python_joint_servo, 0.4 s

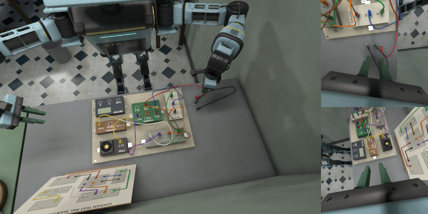R joints 136 62 -92 82 -51 91 -64, 529 -333 296, 0 57 -82, 100 -1 0, 25. L joints 143 72 -108 111 102 -92 109, 445 383 187, -1 -4 -100, -94 34 0, 25. Torso joints 396. Base. Camera 838 93 932, -40 7 -91, 16 99 0
right.servo_j([2.365, 1.075, -1.599, 1.429, -0.892, 1.583, -1.116])
right.gripper.move(0.025)
left.servo_j([2.495, 1.249, -1.886, 1.939, 1.773, -1.608, 1.900])
left.gripper.move(0.025)
torso.move(0.396)
base.move(0.000, 0.000, 0.000)

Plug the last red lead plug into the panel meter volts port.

left.servo_j([2.513, 1.316, -1.916, 1.668, 1.868, -1.646, 1.653])
